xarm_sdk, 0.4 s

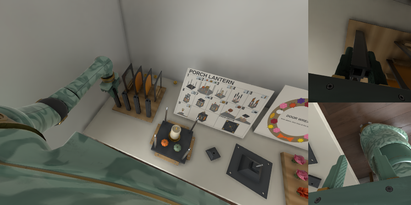R 123 -313 160, 1 -1 -100, -99 12 -1, 48. L 447 436 143, 0 -1 -100, 100 5 0, 26. Base. Head 24 55. Camera 92 29 755, 52 23 -82, 40 -92 0
right.set_servo_cartesian([122.9, -312.9, 159.6, -179.5, -0.3, -97.1])
right.set_gripper_position(372)
left.set_servo_cartesian([446.8, 435.7, 142.9, 179.9, 0.6, 92.6])
left.set_gripper_position(198)
base.move(0.0, 0.0, 0.0)
head.move(23.6, 55.3)

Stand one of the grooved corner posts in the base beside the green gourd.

right.set_servo_cartesian([122.8, -312.9, 159.6, -179.5, -0.3, -97.1])
left.set_servo_cartesian([448.3, 435.9, 184.3, 180.0, 0.7, 92.9])
left.set_gripper_position(99)
head.move(23.7, 55.1)
